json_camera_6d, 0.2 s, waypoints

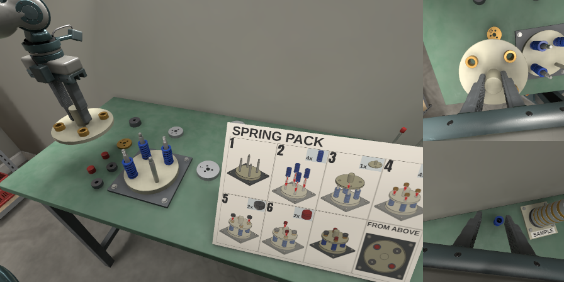R 768 -57 588, 30 37 88, 80 40 -44, 51. L -376 -70 578, 0 75 66, 96 19 -22, 34. Base. Head 17 41. Camera 521, 0 -75 -66
{"right": {"position": [0.768, -0.057, 0.588], "rotation": [0.511, -0.842, 0.173, 0.804, 0.397, -0.444], "gripper": 0.051}, "left": {"position": [-0.376, -0.070, 0.578], "rotation": [0.286, -0.634, 0.718, 0.958, 0.187, -0.216], "gripper": 0.034}, "base": [0.000, 0.000, 0.000], "head": [0.298, 0.721]}

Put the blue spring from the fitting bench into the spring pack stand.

{"right": {"position": [0.800, -0.020, 0.619], "rotation": [0.511, -0.844, 0.164, 0.800, 0.397, -0.449], "gripper": 0.051}, "left": {"position": [-0.376, -0.073, 0.576], "rotation": [0.286, -0.635, 0.718, 0.958, 0.187, -0.217], "gripper": 0.024}, "base": [0.000, 0.000, 0.000], "head": [0.297, 0.720]}
